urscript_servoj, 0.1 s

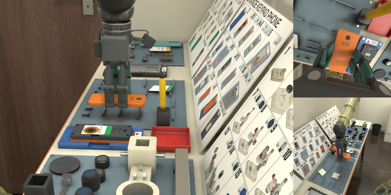R joints 110 29 54 119 -85 -59 82, 603 -43 65, -1 0 -100, 0 -100 0, 55. Torso joints 675. Base. Camera 726 -852 404, -7 92 -39, 100 7 0
servoj([1.9247, 0.5034, 0.9360, 2.0705, -1.4804, -1.0339, 1.4363])
rq_move(130)
set_torso([0.675])
set_base([0.000, 0.000, 0.0000])

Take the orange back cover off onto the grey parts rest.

servoj([1.8990, 0.4330, 0.9661, 1.9905, -1.4492, -1.0354, 1.4274])
rq_move(153)
set_base([0.000, 0.000, 0.0001])
